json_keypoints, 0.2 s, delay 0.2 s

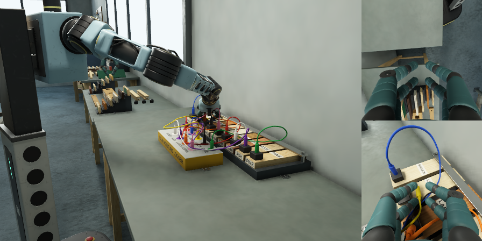R 577 -265 85, 52 54 -66, 72 -69 -1, 14, tips 19 -15 131, 19 15 131, -19 15 131, -19 -15 131. L 443 365 228, -4 -8 -100, -91 42 0, 14, tips 19 15 131, 19 -15 131, -19 -15 131, -19 15 131. Base. Camera -336 -1176 419, 61 74 -27, 77 -64 -2
{"right": {"points": [514.4, -330.7, 164.0, 564.7, -253.5, 85.2, 589.2, -277.2, 85.0], "thumb": [18.6, -15.5, 131.0], "index": [18.6, 14.8, 131.2], "middle": [-18.6, 15.0, 131.5], "ring": [-18.6, -14.9, 130.9]}, "left": {"points": [447.4, 374.5, 347.1, 427.6, 372.1, 227.6, 458.2, 357.9, 227.5], "thumb": [18.6, 14.9, 131.5], "index": [18.6, -15.0, 131.1], "middle": [-18.6, -15.0, 131.2], "ring": [-18.6, 14.7, 131.2]}, "base": [0.0, 0.0, 0.000]}

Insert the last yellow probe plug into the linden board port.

{"right": {"points": [516.4, -328.9, 164.1, 566.8, -251.7, 85.5, 591.5, -275.5, 85.3], "thumb": [18.6, -14.9, 131.6], "index": [18.6, 15.0, 131.3], "ring": [-18.6, -15.1, 131.0]}, "left": {"points": [447.5, 374.8, 347.0, 427.7, 372.3, 227.5, 458.1, 358.2, 227.4], "thumb": [18.6, 15.0, 131.5], "index": [18.6, -15.4, 131.3], "middle": [-18.6, -15.4, 131.3], "ring": [-18.6, 14.6, 131.2]}}
